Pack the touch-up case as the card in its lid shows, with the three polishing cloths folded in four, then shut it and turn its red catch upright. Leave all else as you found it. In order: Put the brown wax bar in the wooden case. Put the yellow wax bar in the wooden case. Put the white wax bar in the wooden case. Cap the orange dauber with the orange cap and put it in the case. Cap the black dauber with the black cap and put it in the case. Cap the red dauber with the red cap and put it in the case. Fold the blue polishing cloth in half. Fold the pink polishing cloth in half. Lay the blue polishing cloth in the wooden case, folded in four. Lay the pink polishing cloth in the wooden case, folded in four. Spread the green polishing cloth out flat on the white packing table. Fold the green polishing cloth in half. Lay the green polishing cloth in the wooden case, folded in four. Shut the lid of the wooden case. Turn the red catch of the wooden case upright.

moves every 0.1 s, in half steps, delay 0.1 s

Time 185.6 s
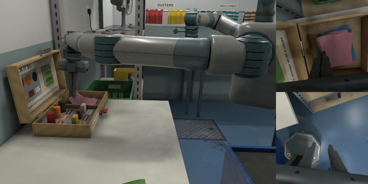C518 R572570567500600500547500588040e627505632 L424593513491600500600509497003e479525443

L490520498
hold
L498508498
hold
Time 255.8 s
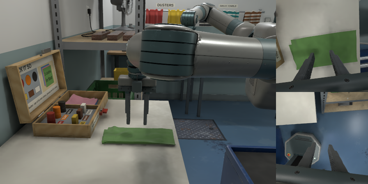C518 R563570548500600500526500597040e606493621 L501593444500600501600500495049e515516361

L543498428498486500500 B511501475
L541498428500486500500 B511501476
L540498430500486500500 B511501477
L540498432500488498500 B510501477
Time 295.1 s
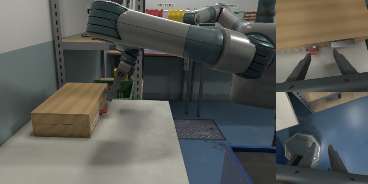C518 R570570567500600500546500589040e628493629 L471587494463593501503500600073e481505412

L490514464500500453500e502520454
L488516465500500453497
L487520467499500457500
L489524470498500461497
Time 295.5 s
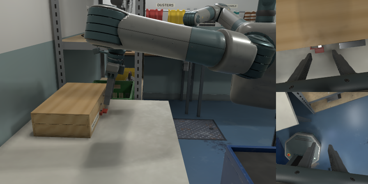C518 R570570567500600500546500589040e628493629 L469589489485599500503500600067e482507406

L493528479499500471500
L496528485499500484497
L501530492
L501528496500500498497
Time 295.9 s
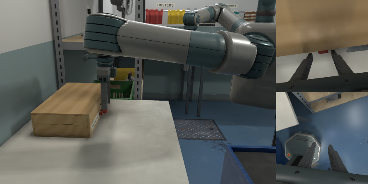C518 R570570567500600500546500589040e628493629 L468594486500600500503500600061e481512403

hold
L500510498500500500497
hold
L502500498500500500497
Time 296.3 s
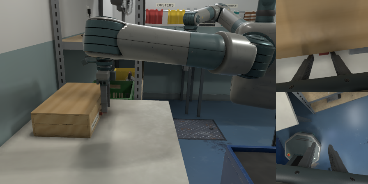C518 R570570567500600500546500589040e628493629 L468597486500600500503500600055e481514403

hold
L502498500500500500497
hold
L502498500500500500497
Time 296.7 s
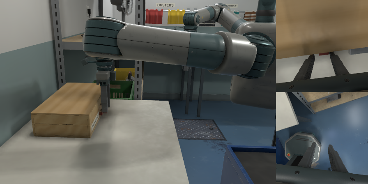C518 R570570567500600500546500589040e628493629 L468597486500600500503500600049e481514403

hold
L502498498500500500497
L502500498500500500494
L502504498
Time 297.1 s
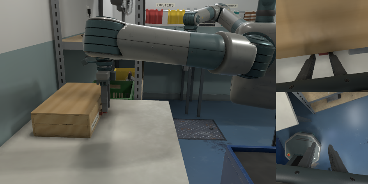C518 R570570567500600500546500589040e628493629 L468597486500600500503500600040e481514403

L502508500
L502506500502500500500
hold
hold
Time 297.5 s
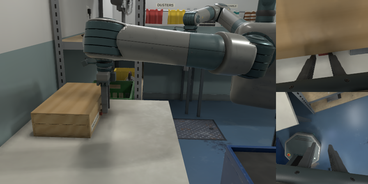C518 R570570567500600500546500589040e628493629 L468598486500600500503500600040e481514403

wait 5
L502498500
hold
hold
hold
L501500496500502502500
hold
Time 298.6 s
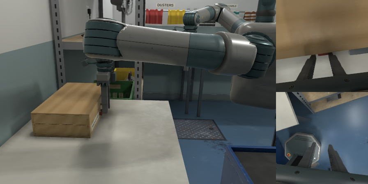C518 R570570567500600500546500589040e628493629 L468598486500600500503500600040e481514403

L501502494
L501504496
L500506498
L500508498498500500500
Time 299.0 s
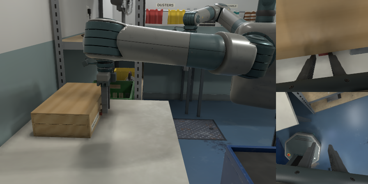C518 R570570567500600500546500589040e628493629 L468598486500600500504500600040e481514403

L500510498
L500514498
L501514496
L501512496
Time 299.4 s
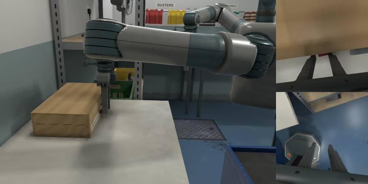C518 R570570568500600500546500589040e628493629 L468599486500600500504500600040e481515403

L501510496
L503508496
L502508498
L502508498
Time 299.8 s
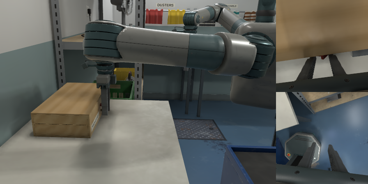C518 R570570567500600500546500589040e628493629 L468601486500600500504500600040e481516403

hold
L502504498
hold
hold
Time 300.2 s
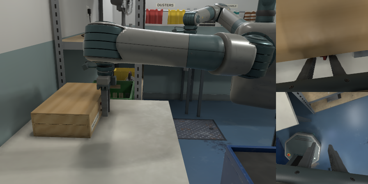C518 R570570567500600500546500589040e628493629 L468602486500600499504501600040e480517403

hold
L501498504502500500497
L500498510502498500500e498498510
L500496514502498500497e497496516
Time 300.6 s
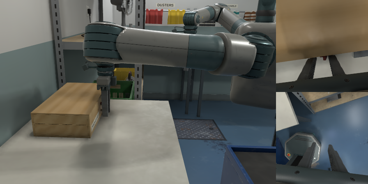C518 R570570567500600500546500589040e628493629 L468602486500600500504500600037e480517404

L501496516e499492520
L502498514500500500497e497500516
L502498511e498504514
L501498504500500500497e498502510
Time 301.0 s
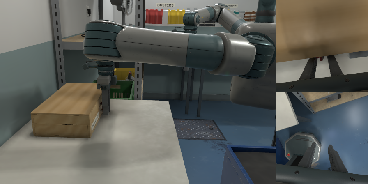C518 R570570567500600500546500589040e628493629 L468602488500600500504500600031e480516406

hold
L502498500500500500497
hold
L500498500500500500497
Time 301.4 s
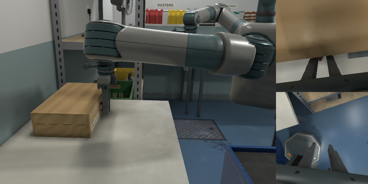C518 R570570567500600500546500589040e628493629 L468602489500600500504500600025e480516406

L500498498
L500498498500500500497
hold
L500498498500500500497
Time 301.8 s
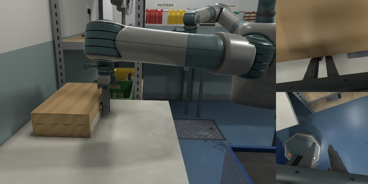C518 R570570567500600500546500589040e628493629 L468602489500600500504500600019e480516407

hold
L500498500500500500497
hold
L500500500500500500497
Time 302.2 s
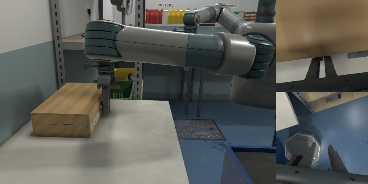C518 R570570567500600500546500589040e628493629 L468602489500600500504500600013e480516407

hold
L502500498500500500497
hold
hold
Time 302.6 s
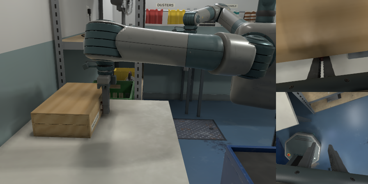C518 R570570567500600500546500589040e628493629 L468602489500600500504500600008e480516407

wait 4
L502498500502500500526
hold
hold
hold
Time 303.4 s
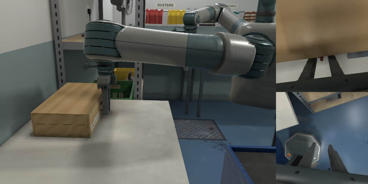C518 R570570567500600500546500589040e628493629 L468602489500600501504499600034e480516406

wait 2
L517492497
L531484497498500500506
L545476495
L556468495498500502508
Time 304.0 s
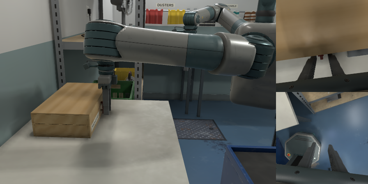C518 R570570567500600500546500589040e628493629 L469601489500600501503499600040e480515406

L560454494499500504500
L562438492499500506509
L562424490501500508500
L563414488501500508510e512446490
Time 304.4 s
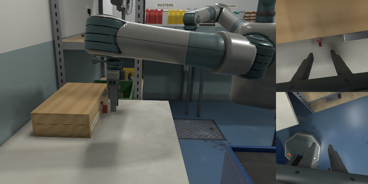C518 R570570567500600500546500589040e628493629 L479594488498600500504500600057e481510404

L563410488500500510500e513440492
L563408488500500510509e515436494
L563408488500500510500e516438499
L559410488500500510504e518438503
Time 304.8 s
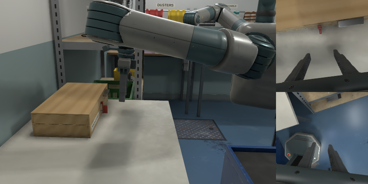C518 R570570567500600500546500589040e628493629 L487582487492600500504500600076e483503403

L551422488498500510500
L542438491
L527460494499500504500
hold
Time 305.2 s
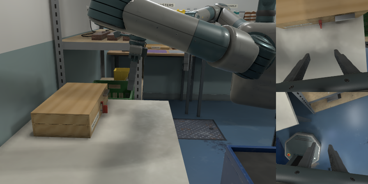C518 R570570567500600500546500589040e628493629 L495570485487599500504500600080e486494403

hold
hold
hold
hold
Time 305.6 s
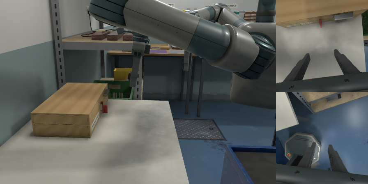C518 R570570567500600500546500589040e628493629 L497567485486599500504500600080e486492403

hold
hold
hold
hold
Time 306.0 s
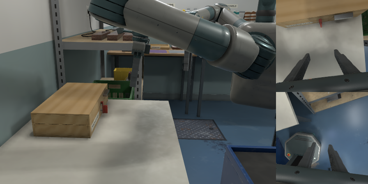C518 R570570567500600500546500589040e628493629 L497567485486599500504500600080e486492403

hold
hold
hold
hold
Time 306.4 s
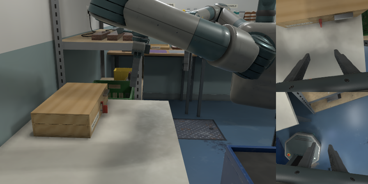C518 R570570567500600500546500589040e628493629 L497567485486599500504500600080e486492403

done
